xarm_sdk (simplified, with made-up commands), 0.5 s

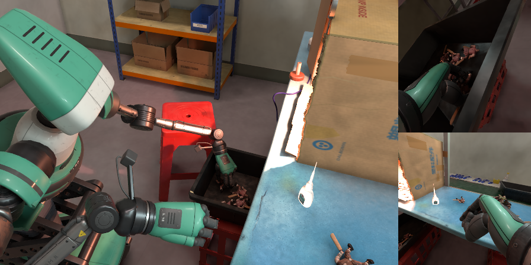R 600 -212 917, 35 51 -79, 94 -14 32, 0, tips 21 44 80, 18 47 124, 6 43 75, -10 40 66, -22 38 59. L 601 405 372, -3 -2 -100, -64 77 0, 34, tips 15 -22 124, 23 -72 125, 7 -72 125, -10 -43 56, -22 -42 51. Camera 650 -642 1493, -12 77 -63, 99 16 1
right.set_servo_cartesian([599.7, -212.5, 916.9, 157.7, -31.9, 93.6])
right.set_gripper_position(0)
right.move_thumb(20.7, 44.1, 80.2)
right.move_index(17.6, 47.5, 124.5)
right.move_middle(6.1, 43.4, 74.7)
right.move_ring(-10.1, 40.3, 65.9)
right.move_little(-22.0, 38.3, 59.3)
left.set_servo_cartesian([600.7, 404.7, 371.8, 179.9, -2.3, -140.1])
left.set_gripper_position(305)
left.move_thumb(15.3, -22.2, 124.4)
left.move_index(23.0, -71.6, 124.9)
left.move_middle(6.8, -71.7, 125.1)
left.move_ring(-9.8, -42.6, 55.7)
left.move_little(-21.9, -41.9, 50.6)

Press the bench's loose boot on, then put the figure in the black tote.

right.set_servo_cartesian([599.9, -212.5, 916.8, 157.7, -31.9, 93.6])
right.move_thumb(21.3, 43.9, 80.2)
right.move_index(17.5, 48.2, 124.9)
right.move_middle(6.3, 44.0, 75.4)
right.move_ring(-10.1, 40.3, 65.8)
right.move_little(-22.0, 38.4, 59.2)
left.set_servo_cartesian([600.4, 404.5, 368.7, 179.9, -2.2, -140.1])
left.set_gripper_position(171)
left.move_thumb(15.6, -39.3, 120.4)
left.move_index(22.1, -63.4, 123.8)
left.move_middle(6.4, -64.1, 122.8)
left.move_ring(-10.2, -42.1, 56.2)
left.move_little(-21.6, -41.9, 50.6)
